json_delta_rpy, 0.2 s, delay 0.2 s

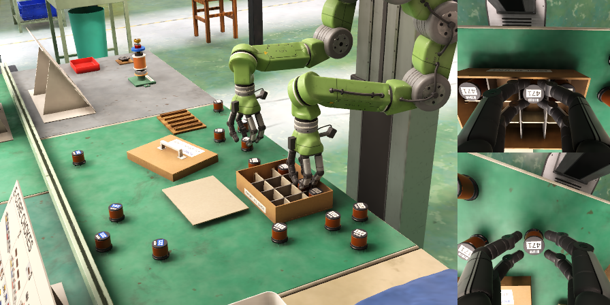R 273 -201 42, 0 0 -100, -32 95 0, 35, tips 19 -26 146, 18 25 147, -18 26 146, -18 -26 146. L 271 137 48, 1 0 -100, 1 100 0, 11, tips 19 13 146, 18 -14 147, -18 -14 146, -18 13 146. Base. Camera 999 1290 779, -37 -83 -43, -90 43 -5

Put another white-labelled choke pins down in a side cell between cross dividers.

{"right": {"grip": 0.22, "thumb": {"thumb_x": 0.0, "thumb_y": 5.9, "thumb_z": 0.0}, "index": {"index_x": 0.0, "index_y": -6.1, "index_z": 0.8}, "middle": {"middle_x": 0.0, "middle_y": -4.5, "middle_z": 0.1}, "ring": {"ring_x": 0.0, "ring_y": 4.3, "ring_z": 0.0}}, "left": {"grip": 0.00, "thumb": {"thumb_x": 0.8, "thumb_y": 6.1, "thumb_z": 2.5}, "index": {"index_x": 0.0, "index_y": -10.9, "index_z": 4.4}, "middle": {"middle_x": 0.0, "middle_y": -9.9, "middle_z": 4.1}, "ring": {"ring_x": 0.0, "ring_y": 9.2, "ring_z": 3.3}}}
